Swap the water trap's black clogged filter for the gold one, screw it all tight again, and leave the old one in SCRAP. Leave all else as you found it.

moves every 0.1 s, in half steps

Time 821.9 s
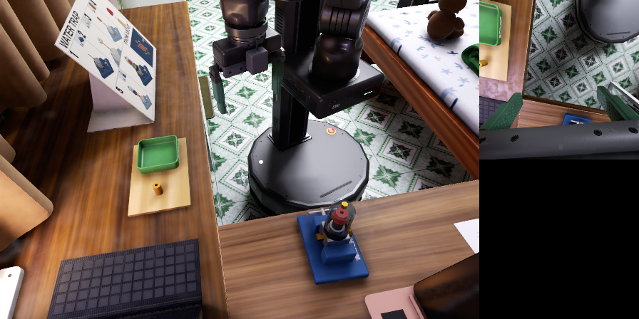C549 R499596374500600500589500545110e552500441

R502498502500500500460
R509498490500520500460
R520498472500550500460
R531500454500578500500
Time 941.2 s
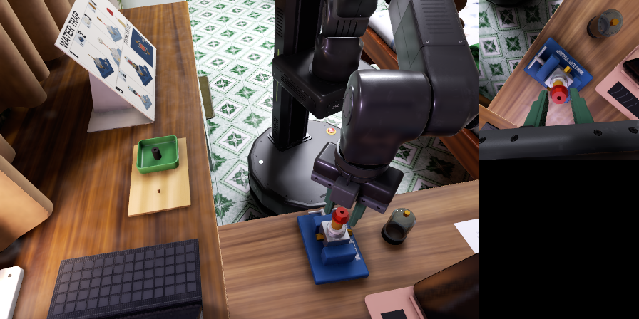C549 R536616319500600500586500449032e561522401

R501498504500396502500
R501498504500396502500
R502498502500396500500
R502498502500396500500
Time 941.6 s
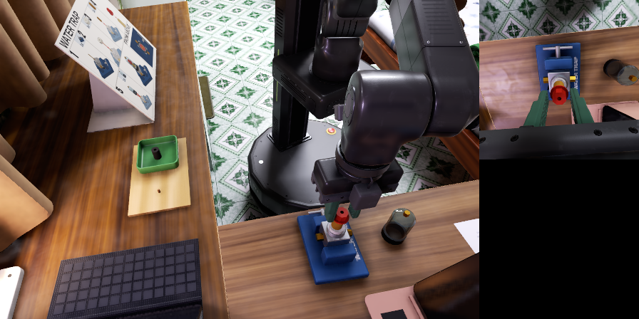C549 R536616319500600500597500525032e562522401

R500498502500396500500
R500498502500396500500
R500498502500396500500
R500498502500396500500
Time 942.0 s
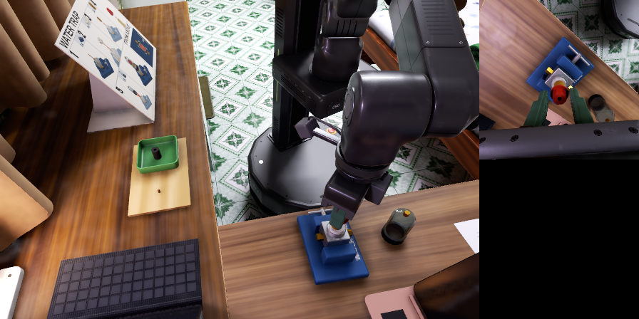C549 R536616319500600500559500581032e562522401

R500498502500396500500
R500498502500402500500
R501498504498438500500
hold
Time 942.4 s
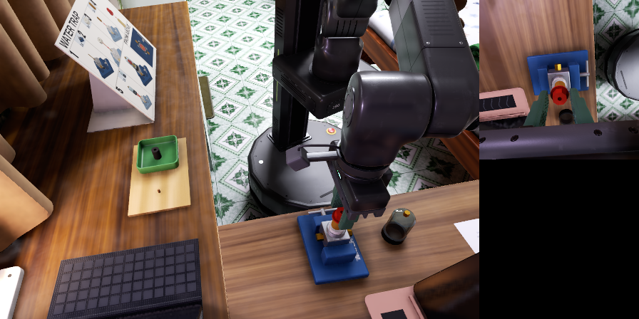C549 R536616319500600500488500599032e561522401

R500496502500498500500
R502498502500500500469
hold
hold
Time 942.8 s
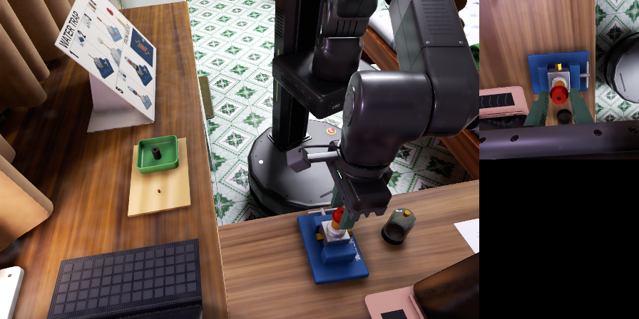C549 R536616319500600500487500599032e562522401

R500496502
hold
hold
R500498502500508500500
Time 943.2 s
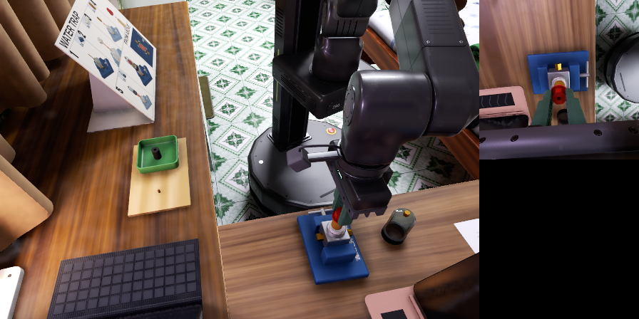C549 R536616319500600500487500599019e562522401

R500498502500544500500
R500498502500582500500
R500498502500600500500
R500498502500604500500
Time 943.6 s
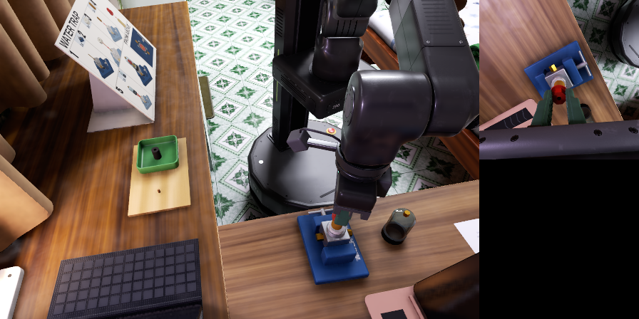C549 R536616319500600500537500593019e562522401

R500498502500604500500
R500498502500604500500
R500498502500604500500
R500498502500604500500
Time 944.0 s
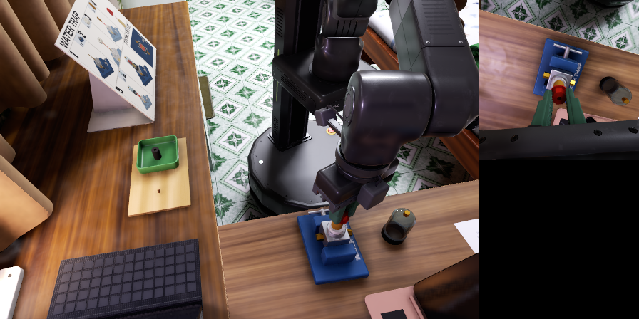C549 R536616319500600500588500548019e562522401

R500498502500604500500
R500498502500604500500
R500498502500604500500
R500498502500604500500
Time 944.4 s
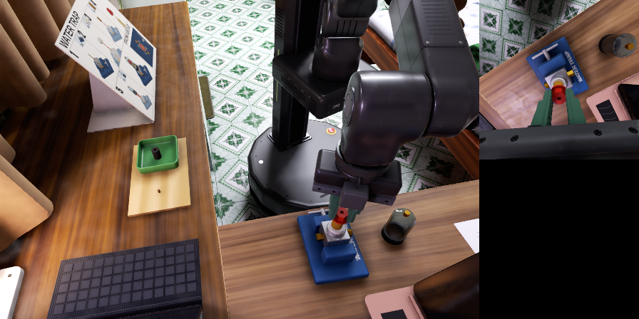C549 R536616319500600500593500463019e561522401

R500498502500604500500
R500498502500606500500
R500498502500606500500
R500498502500604500500
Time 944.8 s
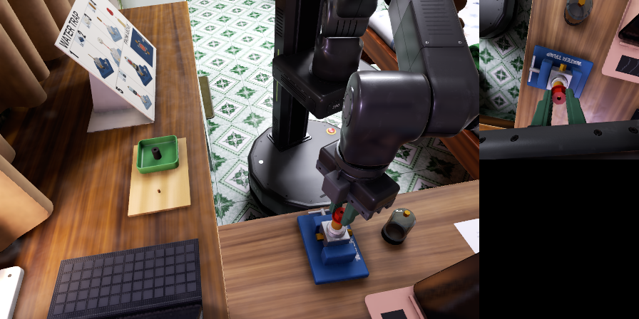C549 R536616319500600500539500408019e561523401

R500498502500604502500
R500498502500604502500
R500498502500604500500
R500498502500604500500
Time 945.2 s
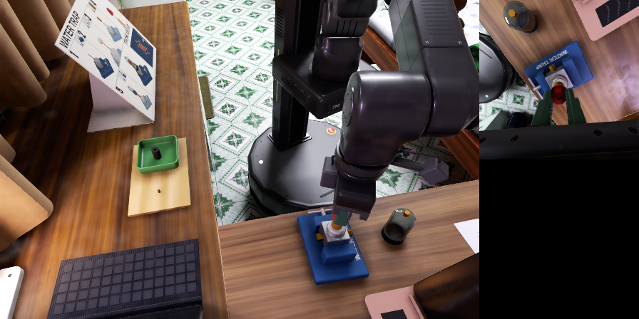C549 R536616319500600500472500404019e561522401

R500498502500604500500
R500498502500604500500
R500498502500604500500
R500498502500596502500
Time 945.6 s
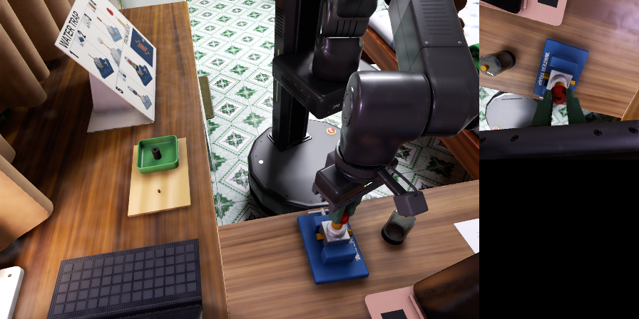C549 R536616319500600500408500461019e561522401

R500498502500560502500
R500498502500522500500
hold
hold
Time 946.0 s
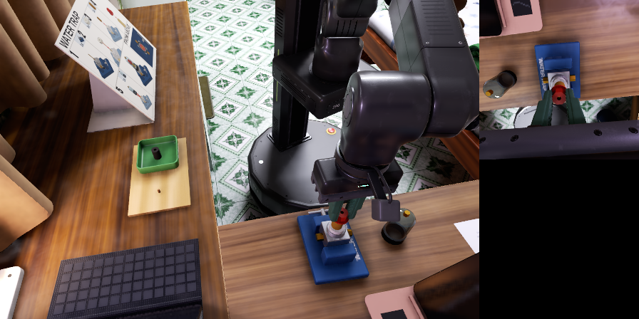C549 R536616319500600500401500487019e561523401

R500498502498500500513
hold
hold
hold
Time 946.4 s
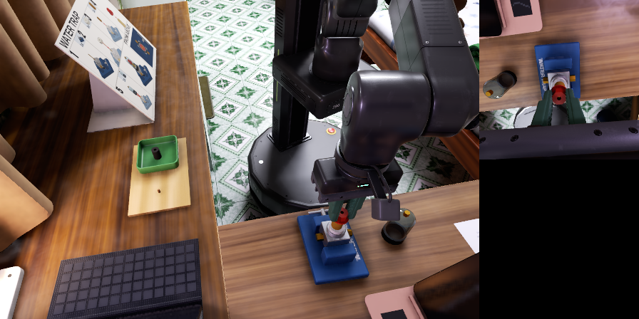C549 R536616319500600500401500487029e561522401

hold
hold
R502498502500476500500
R502498502500434500500
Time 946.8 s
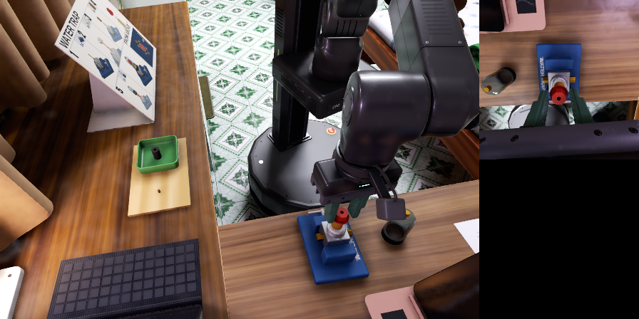C549 R536616319500600500404500474032e561522401

R500498502500406500500
R500498502500398500500
R500498502500396500500
R500498502500396500500
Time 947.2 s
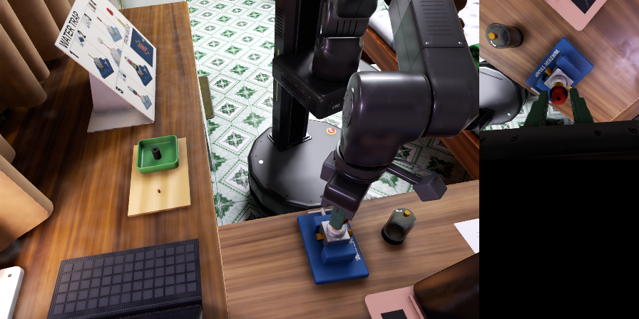C549 R536616319500600500449500414032e561523401

R501498504500396500500
R501498504500396500500
R502498502500396500500
R502498502500396500500
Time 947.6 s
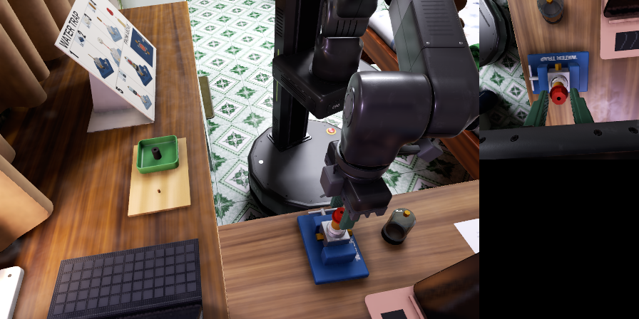C549 R536616319500600500525500403032e562523401

R500498502500396500500
R500496502500396500500
R500498502500396500500
R500498502500396500500
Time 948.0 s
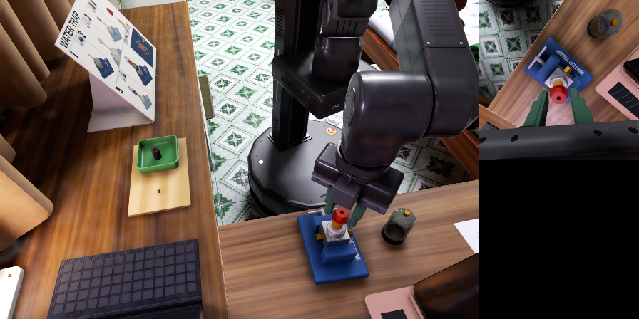C549 R536616319500600500586500449032e562523401

R501498504500396500500
R501498504500396500500
R500498502500396500500
R500498502500396500500
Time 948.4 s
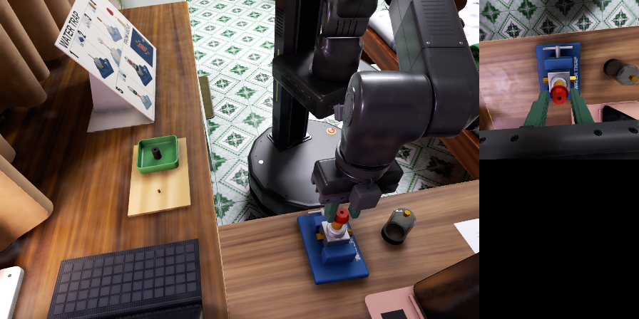C549 R536616319500600500597500525032e562523401

R500498502500396500500
R500498502500396500500
R502498502500396500500
R502498502500396500500
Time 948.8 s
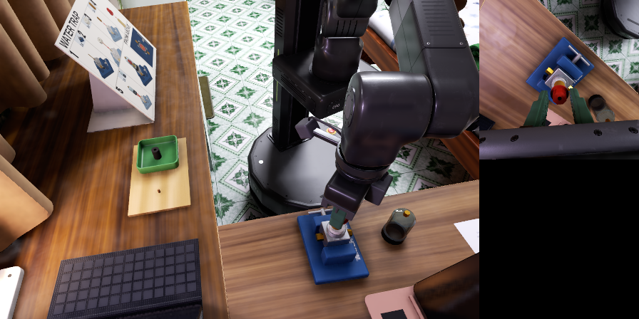C549 R536616319500600500551500586032e562523401

R501498504500396500500
R501498504500396500500
R500498502498418500500
R500498502498460500500
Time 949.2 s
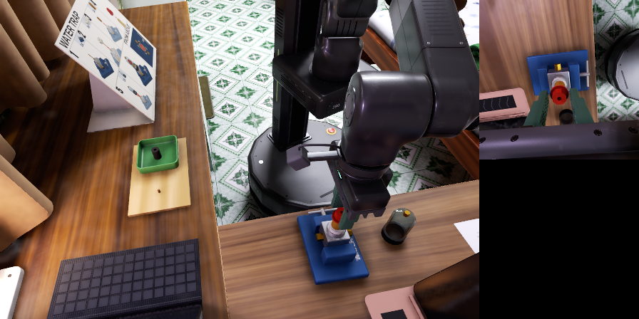C549 R536616319500600500488500599032e562522401

hold
hold
R500498502500500500481
hold
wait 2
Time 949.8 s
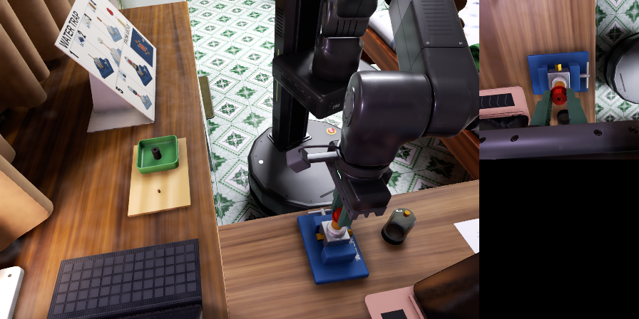C549 R536616319500600500487500599019e562522401

hold
hold
R502498502500524500500
R502498502500566500500
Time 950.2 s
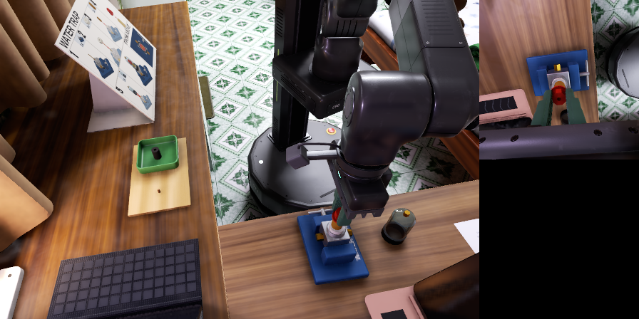C549 R536616319500600500500500600019e562522401

R502498502500594500490
R502498502500602500500
R502498502500604500500
R500498502500604500500
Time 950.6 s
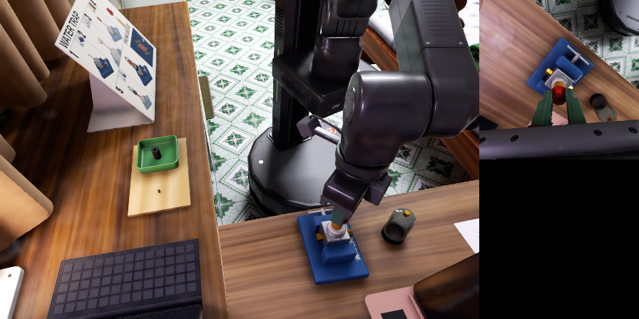C549 R536616319500600500570500572019e562522401

R500498502500604500500
R500498502498604500500
R500498500498604500500
R500498500498604500500
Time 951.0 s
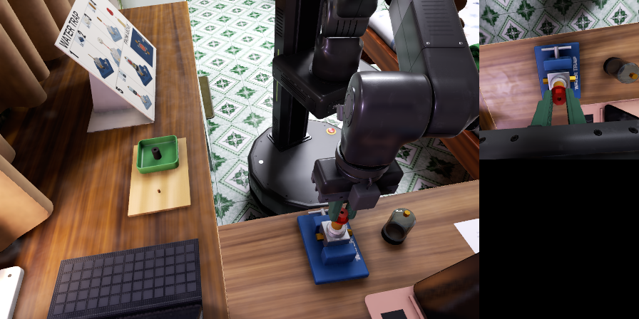C549 R536616319500600500599500511019e562523401

R500498500498602500500
R500498500498602500500
R500498500498604500500
R500498500498604500500
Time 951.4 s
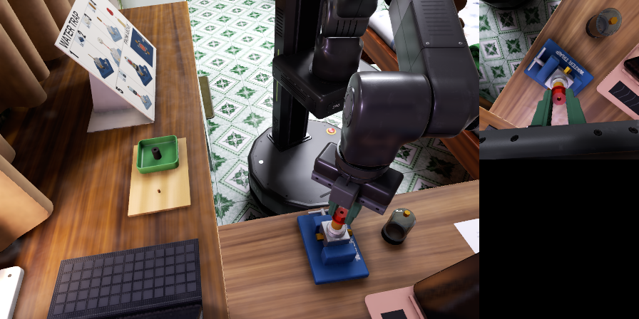C549 R536616319500600500572500431019e561523401

R500498500498604500500
R500498502498604500500
R500498502498604500500
R500498502500604500500
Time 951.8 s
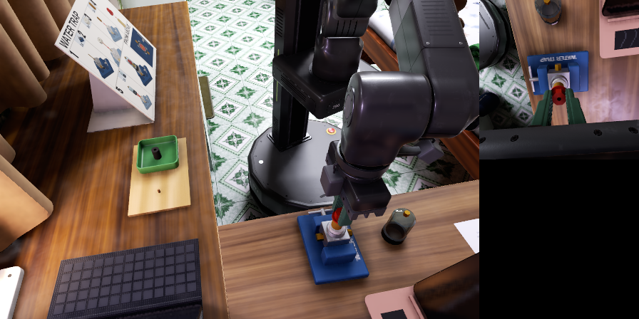C549 R536616319500600500512500401019e562523401

R500498502500604500500
R500498502500604500500
R500498502500594500500
R500498502500580502500
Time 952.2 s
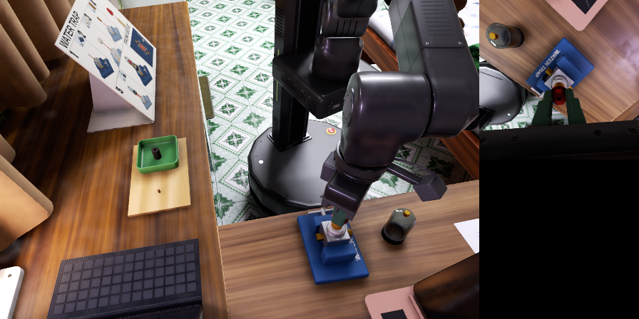C549 R536616319500600500435500424019e561523401

R500498502500564502500
R500498502500548500500
R500498502498532500500
hold
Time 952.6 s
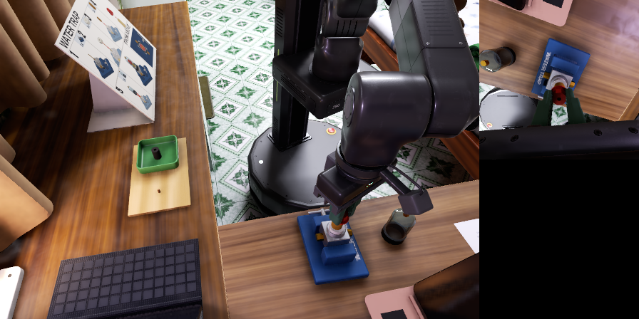C549 R536616319500600500415500447019e562523401

R500498502500506500500
hold
hold
R500498502500500500523
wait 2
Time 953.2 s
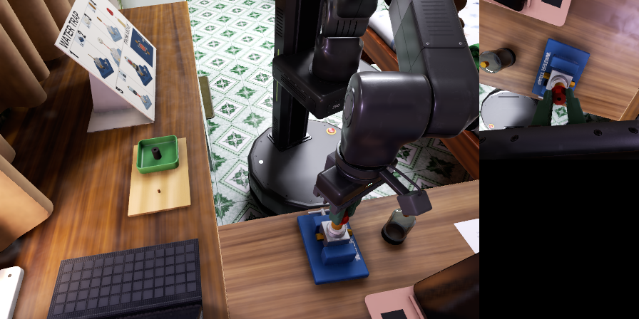C549 R536616319500600500415500447019e561523401

hold
hold
hold
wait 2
R503480504500490500523
